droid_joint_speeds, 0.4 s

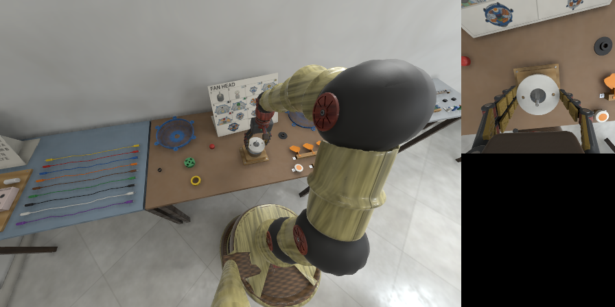R joints 3 -1 26 110 0 45 -3, 484 -25 112, 0 0 -100, -1 -100 0, 92. Torso joints 113. Base. Camera 43 181 789, 51 -8 -86, -15 -99 0

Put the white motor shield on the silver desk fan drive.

[0.00, 0.01, 0.02, 0.00, 0.00, -0.03, 0.00, 0.37, 0.000, 0.000, 0.000, 0.000]
